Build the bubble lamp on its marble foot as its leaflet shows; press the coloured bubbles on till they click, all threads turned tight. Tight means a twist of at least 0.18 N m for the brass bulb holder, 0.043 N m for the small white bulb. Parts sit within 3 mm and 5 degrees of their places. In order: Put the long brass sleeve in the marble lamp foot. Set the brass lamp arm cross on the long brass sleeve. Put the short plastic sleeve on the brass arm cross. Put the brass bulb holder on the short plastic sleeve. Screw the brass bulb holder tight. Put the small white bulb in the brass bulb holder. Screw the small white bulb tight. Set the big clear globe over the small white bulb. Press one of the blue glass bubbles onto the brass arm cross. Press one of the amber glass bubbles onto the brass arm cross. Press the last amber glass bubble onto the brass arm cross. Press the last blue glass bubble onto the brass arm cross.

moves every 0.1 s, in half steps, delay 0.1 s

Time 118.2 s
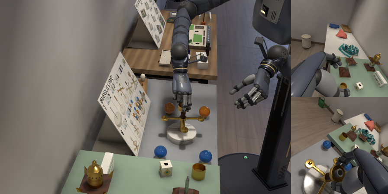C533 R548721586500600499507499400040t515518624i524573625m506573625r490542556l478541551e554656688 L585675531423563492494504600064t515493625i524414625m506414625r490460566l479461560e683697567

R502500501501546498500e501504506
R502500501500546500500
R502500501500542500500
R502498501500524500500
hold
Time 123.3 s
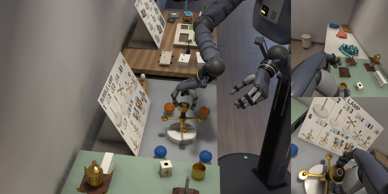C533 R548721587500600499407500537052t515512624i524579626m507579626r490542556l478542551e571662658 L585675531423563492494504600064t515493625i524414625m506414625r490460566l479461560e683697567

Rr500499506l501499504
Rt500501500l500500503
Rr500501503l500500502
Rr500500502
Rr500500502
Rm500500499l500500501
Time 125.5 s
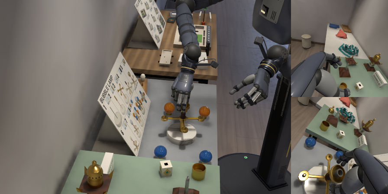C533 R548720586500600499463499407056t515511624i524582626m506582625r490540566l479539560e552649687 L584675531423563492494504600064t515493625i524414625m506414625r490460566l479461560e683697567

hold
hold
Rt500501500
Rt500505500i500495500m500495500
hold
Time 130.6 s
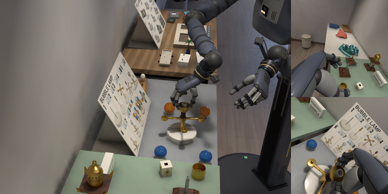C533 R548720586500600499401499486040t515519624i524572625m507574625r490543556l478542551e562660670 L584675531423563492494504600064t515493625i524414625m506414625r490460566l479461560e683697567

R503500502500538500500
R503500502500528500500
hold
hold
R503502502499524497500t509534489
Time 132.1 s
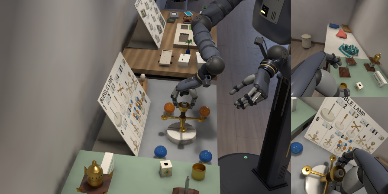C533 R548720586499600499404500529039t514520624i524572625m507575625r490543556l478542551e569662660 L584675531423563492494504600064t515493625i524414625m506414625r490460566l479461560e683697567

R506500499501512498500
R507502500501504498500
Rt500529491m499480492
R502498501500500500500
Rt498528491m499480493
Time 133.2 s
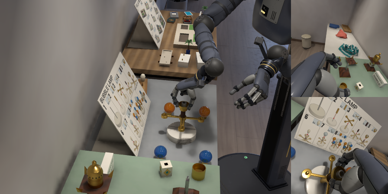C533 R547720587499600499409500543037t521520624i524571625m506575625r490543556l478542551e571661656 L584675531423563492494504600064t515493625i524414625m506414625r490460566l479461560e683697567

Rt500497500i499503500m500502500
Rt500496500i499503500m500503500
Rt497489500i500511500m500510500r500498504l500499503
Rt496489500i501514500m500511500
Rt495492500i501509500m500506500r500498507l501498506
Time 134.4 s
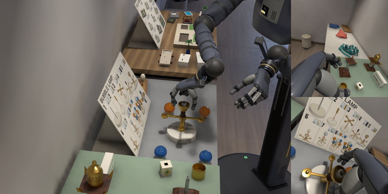C533 R548720587500600499409500542065t515507624i524587625m506586625r490541565l478540558e571661656 L585675531423563492494504600064t515493625i524414625m506414625r490460566l479461560e683697567

R503462502e480472506
R494460527497494505500e461476534
R481468562494488513500e447490573
R470486586494484517500
R466502595494484520500
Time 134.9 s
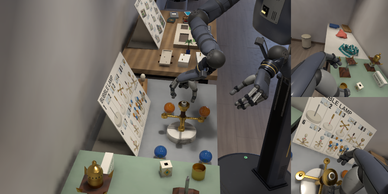C533 R546712592495600497408496538065t515507624i524587625m506586625r490540566l479539559e563657664 L585675531423563493494504600064t515493625i524414625m506414625r490460566l479461560e683697567

R467512598494482520500
R469512595494482520500e472492613
R469512595495482518500e479486613
R468512596495482516500e491494616
R466516595496482514500e500494617
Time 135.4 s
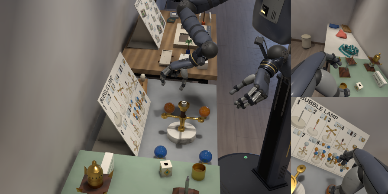C533 R536714619477597489405480523065t515507624i524587625m506586625r490540566l479539559e554656695 L585675531423563492494504600064t515493625i524414625m506414625r490460566l479461560e683697567

R465516597498482511500e506482611
R465518594500482507500e511474608
R466520592502482504500e517470602
R466522592506482499500e521466595
R463522593505482496500e526462589
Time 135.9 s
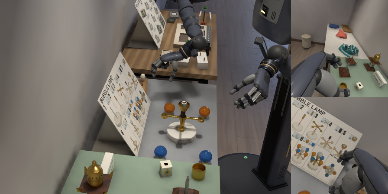C533 R527719645471594483404472506065t515507624i524587625m506586625r490540566l479539559e556651726 L585675532423563492494504600064t515493625i524414625m506414625r490460566l479461560e683697567

R461522592507482493500e527460580
R463524590509482489500e527462568
R465526590512484486500e527464558
R464528589513484484500e523466546
R461528589513482484500e518466535
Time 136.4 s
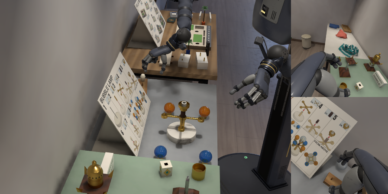C533 R517726670482597487403480488065t515507624i524587625m506586625r490540566l479539559e563641747 L585675532423563492494504600064t515493625i524414625m506414625r490460566l479461560e683697567

R464528589514482483500
R464528584513484484500
R469528577512484486500
R478530555509488489500
R488530526
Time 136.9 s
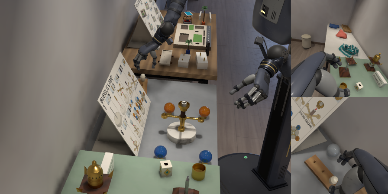C533 R508734694498600497405497470065t515507624i524587625m506586625r490540566l479539559e566633753 L585675532423563492494504600064t515493625i524414625m506414625r490460566l479461560e683697567

R496522507
hold
hold
hold
hold
hold
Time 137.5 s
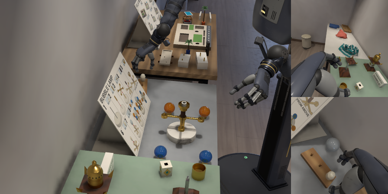C533 R506739698500600499405500468065t515507624i524587625m506586625r490540566l479539559e565635751 L585675532423563492494504600064t515493625i524414625m506414625r490460566l479461560e683697567

Rt499497501i498504501m499491498
Rt500490501i496511501m499473486
Rt500485499i494515499m499464467
Rt500485498i493513497m501471457
Rm501486470
Ri498503499m501496484
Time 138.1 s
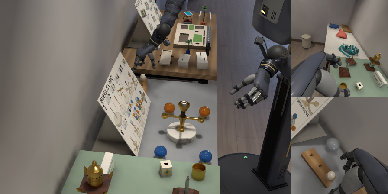C533 R506739698500600499405500468070t515490624i516604624m505546585r490540566l479539559e565635751 L585675532423563492494504600064t515493625i524414625m506414625r490460566l479461560e683697567

Rm500499493
hold
R500502500t500511502i500494502
R500504500t500516502i500489502
R498506499501498498500t500514501i500488501
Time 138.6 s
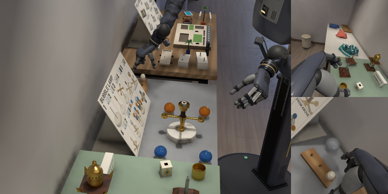C533 R506739698500600499405500468064t515494624i515602625m506544574r490540566l479539559e565635751 L585675532423563492494504600064t515493625i524414625m506414625r490460566l479461560e683697567

R497510501t500509500i500489500
R497512501502500501500t500509499i500490499
R497512501t500511500i500489500
R497512501t500511500i500488500
R499514502t500501500i500498500
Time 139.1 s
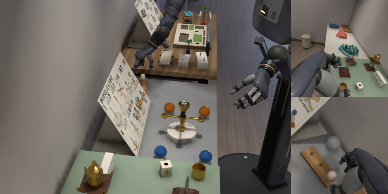C533 R505742698500600500405500468035t515513625i515582625m506544574r490540566l479539559e564636750 L585675531423563492494504600064t515493625i524414625m506414625r490460566l479461560e683697567

R499516502t501510499i501489499m500500499r500500499l500500499
R500514500t500502500i500495500m500499500r500500501l500500501
R498514499t500503500r500500501
R500514500t500506499i500494499r500501500l500500501
R500512500t501518496i501482496m500500497r500500497l500500498
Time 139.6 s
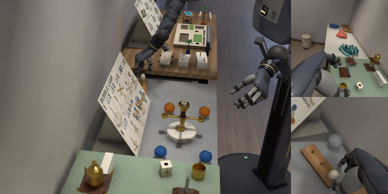C533 R505746698500600500405500468024t515519624i516573625m506543574r490540566l479539560e564639748 L585675531423563492494504600064t515493625i524414625m506414625r490460566l479461560e683697567

R500510500t499500500i499501500m500501500r499500500l500499500
R500510500t500494501r500500501
R500508500t500490502i499510502
R500506500t500496501m500500501e496498495
R500506500t500499500
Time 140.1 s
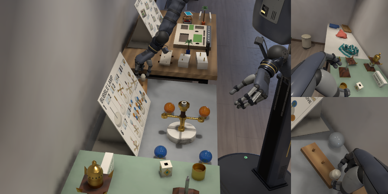C533 R505749698500600500405500468023t515521624i515573625m506544574r490540566l478538560e564642747 L585675532423563492494504600064t515493625i524414625m506414625r490460566l479461560e683697567

R500504500
R502504501
R500504500
R500506500
hold
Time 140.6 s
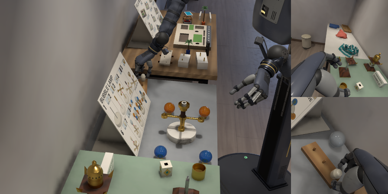C533 R505750698500600500405500468023t515520624i515573626m506544574r490540566l478538560e563642746 L585675532423563492494504600064t515493625i524414625m506414625r490460566l479461560e683697567

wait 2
Rt500502500i500497500
Rt500505500i500494500
Ri500494500
Rt500504500i500494500
Rt500504500i500494500
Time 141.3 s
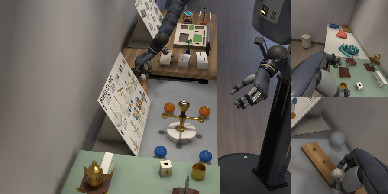C533 R505750698500600500405500468017t515524624i515569626m506544574r490540566l478538560e563643746 L585675532423563492494504600064t515493625i524414625m506414625r490460566l479461560e683697567

Ri500494500
Rt500501500i500497499
Rt500505499i501493498m500500499r500500499l501501499
Rt500510498i501490497m500500497r500500497l501501497
Rt501512497i502489497
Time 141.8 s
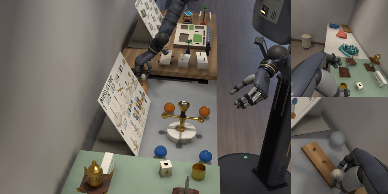C533 R505750698500600500405500468013t515526625i515564626m506544574r490540566l479539560e563643746 L585675531423563492494504600064t515493625i524414625m506414625r490460566l479461560e683697567

Rm500500497r500500497l501500497
Rt501513497i502488497m500500497r500500497
Rt501512497m500500497r500500497l500500498
Rm500500497r500500497l500500498
hold
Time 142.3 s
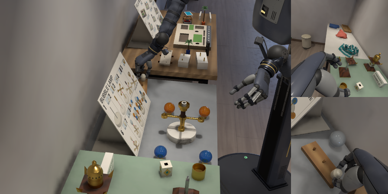C533 R505751698500600500405500468012t515527624i516564626m506544569r490540561l479539555e563643746 L585675531423563492494504600064t515493625i524414625m506414625r490460566l479461560e683697567

Ri501487496m500500497r500501497l500501498
R500482500
R502458497500498500500m500500497l500501498
R510440478499496504500m500500497r499501498
R521434454496492509500
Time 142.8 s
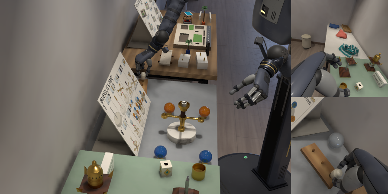C533 R505748698500600500405500468012t515527624i515564626m506544565r490541558l479540553e564639748 L584675531423563492494504600064t515493625i524414625m506414625r490460566l479461560e683697567

R530440431495488516500
R535452418495486518500m500501499r500501499l500501499e506504506
R536460411492484519500e499512494
R537462410491484521500e495512490
R539464411492484519500
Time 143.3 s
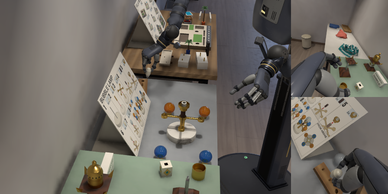C533 R512731679486599495411485457012t515527624i515564626m506545562r490542556l478542551e566638751 L585675532423563492494504600064t515493625i524414625m506414625r490460566l479461560e683697567

R539462411494484517500
R538464413495484516500
R537464410497484512500e478512464
R536466409497484508500e471506453
R536468409499484504500e468502446
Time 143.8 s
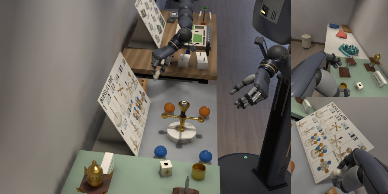C533 R523721654472595486422469446012t515527624i515564626m506545562r490543556l478542551e562642744 L585675532423563492494504600064t515493625i524414625m506414625r490460566l479461560e683697567

R536470409502484501500e467498440
R537470407504482498500e466492432
R535470406507482493500
R535472406509484489500
R535474403510484488500e469472408
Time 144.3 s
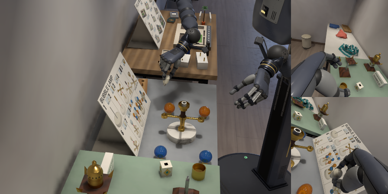C533 R533712628475596484431471433012t515527624i515564626m506545562r490543556l478542551e553641727 L585675532423563492494504600064t515493625i524414625m506414625r490460566l479461560e683697567

R535476403513484484500e472460400
R535476403514484483500e480460396
R535476403514484483500e489462397
R532476407514484483500e497464398
R531480413513484484500e505468405
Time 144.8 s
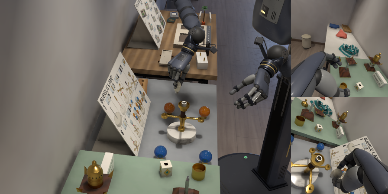C533 R543706602491599494440489421012t515527624i515564626m506545562r490543556l478542551e546632699 L585675531423563492494504600064t515493625i524414625m506414625r490460566l479461560e683697567

R523496439508490488500e507482431
R514516468504494493500e507506459
R505518489e505514482
hold
hold
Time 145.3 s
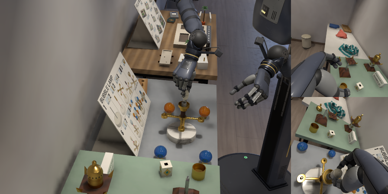C533 R549706588500600501447501415012t515527624i515564626m506545562r490543556l478542551e548629683 L585675531423563492494504600064t515493625i524414625m506414625r490460566l479461560e683697567

hold
hold
R500504500
R497508501
R497512501498500499500
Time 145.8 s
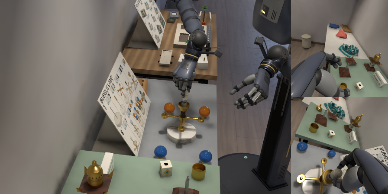C533 R549706588500600501447501415012t515527624i515564626m506545562r490543556l478542551e548629683 L585675531423563492494504600064t515493625i524414625m506414625r490460566l479461560e683697567

R498512499
R499510502
R500506500
hold
hold
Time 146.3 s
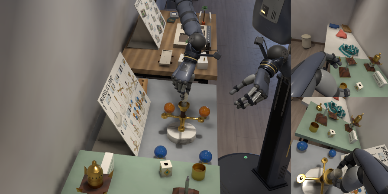C533 R548709588500600500447500415012t515527624i515563626m506545562r490543556l478542551e548631683 L585675531423563492494504600064t515493625i524414625m506414625r490460566l479461560e683697567

Rt501510498i502491498
Rt500501499i500499499m500500502r500500501l500500501
Rt500495500i500505500r500499502l500499502
Rt497496500i503504500m500500503r500499503
Rt491499500i509501500l501499502
Rt486504500i513496500m500499502r500500502
Rt486507500i513493500m500499502l501500501
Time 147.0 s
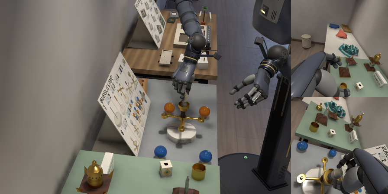C533 R548709588501600500447500415018t511523624i519568626m506545565r490541558l478541553e548631683 L585675531423563492494504600064t515493625i524414625m506414625r490460566l479461560e683697567

Rt493508500i507493500r500500501l500500501
Rt501509500i500492499r500500501l500500501
Rt507510500i495490498m500500501
Rt508509499i494490497r500500501
Rt508505500i495493498l500500501
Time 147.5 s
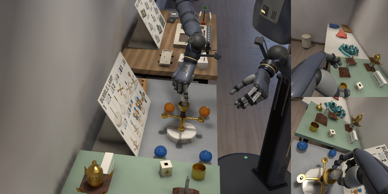C533 R548709588500600500447500415002t501534624i530557625m506544567r490541560l478540554e548631683 L585675531423563492494504600064t515493625i524414625m506414625r490460566l479461560e683697567

Rt508504500i495494498
Rt509504499i495494497m500500501
Rt510505498i494494497
Rt510506498i493494497r500500501
Rt510507498i493493497
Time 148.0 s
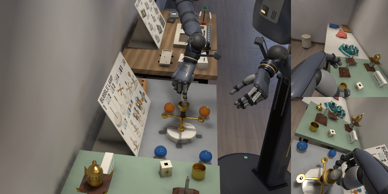C533 R548709588500600500447500415006t505531625i526560626m506544569r490541561l478540555e548631683 L585675531423563492494504600064t515493625i524414625m506414625r490460566l479461560e683697567

Rt510508498i494492497
Rt509510497i496491497
hold
Rt503498500i499502500
Rt501496500i500505500
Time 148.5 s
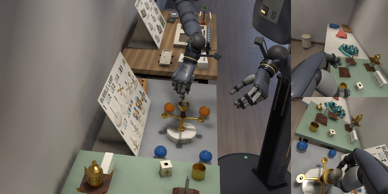C533 R548709588500600500447500415012t514527625i515563626m506544569r490541562l478540555e548631683 L584675531423563492494504600064t515493625i524414625m506414625r490460566l479461560e683697567

Rt499496500i501504500
R500500500t494498500i506502500
Rt488502500i512498500
Rt485506500i514494500
Rt489508500i509492500
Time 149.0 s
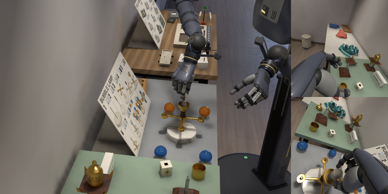C533 R548709588500600500447500415017t509523625i522567626m506544569r490541562l478540555e548631683 L585675531423563492494504600064t515493625i524414625m506414625r490460566l479461560e683697567

Rt497509499i502492499
Rt505510499i496490498
Rt508510499i494490498
Rt509506500i495493498
Rt509505500
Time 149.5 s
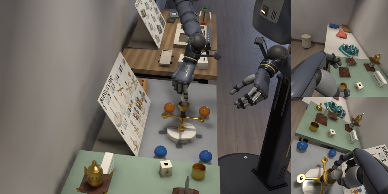C533 R548709588500600500447500415002t501534624i529557626m506544569r490541562l478540555e548631683 L585675531423563492494504600064t515493625i524414625m506414625r490460566l479461560e683697567

Rt509505499i495494497
Rt510506498i495494497
Rt511506498i494494497
Rt511507498i494493497
Rt511508498i494492497
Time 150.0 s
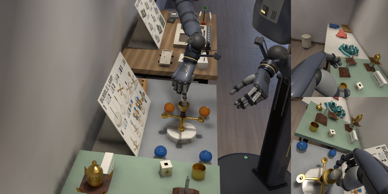C533 R548709588500600500447500415007t505530624i525560626m506544569r490541562l478540555e548631683 L585675531423563492494504600064t515493625i524414625m506414625r490460566l479461560e683697567

Ri495491497
Rt508510497i496491497
Rt503500500i497501500
Rt502497500i499504500
Rt500496500i500505500
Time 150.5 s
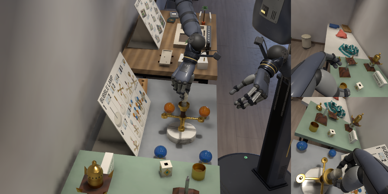C533 R548710588500600500447500415013t515526625i515564626m506544569r490541562l478540555e548631683 L584675531423563492494504600064t515493625i524414625m506414625r490460566l479461560e683697567

Rt497497500i504503500
R500500500t490501500i510499500
Rt486505500i514495500
Rt486508500i512493500
Rt494508499i505493499
